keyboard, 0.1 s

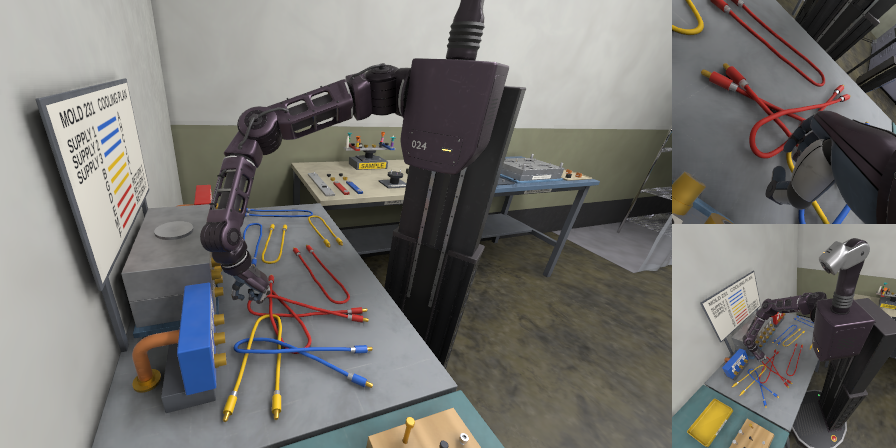R -180 524 611, -27 96 -6, 90 27 33, 11, tips 14 23 90, 14 57 91, 5 37 63, -8 34 55, -18 33 49. Base. Camera 572, 3 44 90, 100 -7 0

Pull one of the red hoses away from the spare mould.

> a1 f4 w3 i1 j1
